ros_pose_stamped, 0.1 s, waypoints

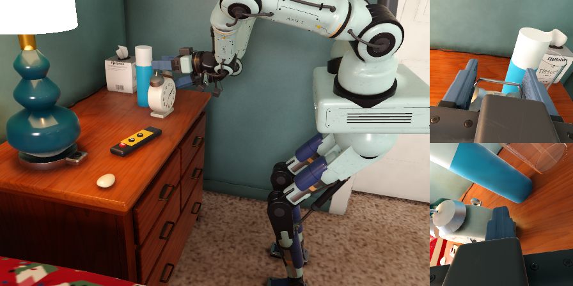R 515 -76 248, 86 42 -29, 13 -73 -67, 0. L 533 18 350, 99 -10 -13, -11 -99 0, 63. Camera 126 1066 630, 17 -87 -46, -97 -22 5
right_pose: {position: {x: 0.5147, y: -0.0756, z: 0.2484}, orientation: {x: -0.793, y: 0.131, z: -0.485, w: 0.345}}
right_gripper: {position: 0.0000}
left_pose: {position: {x: 0.5335, y: 0.0181, z: 0.3501}, orientation: {x: 0.751, y: -0.041, z: 0.658, w: 0.034}}
left_gripper: {position: 0.0629}

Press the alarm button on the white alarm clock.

right_pose: {position: {x: 0.5205, y: -0.0743, z: 0.2464}, orientation: {x: -0.795, y: 0.132, z: -0.482, w: 0.344}}
left_pose: {position: {x: 0.5318, y: 0.0180, z: 0.3458}, orientation: {x: 0.756, y: -0.041, z: 0.652, w: 0.031}}
left_gripper: {position: 0.0587}
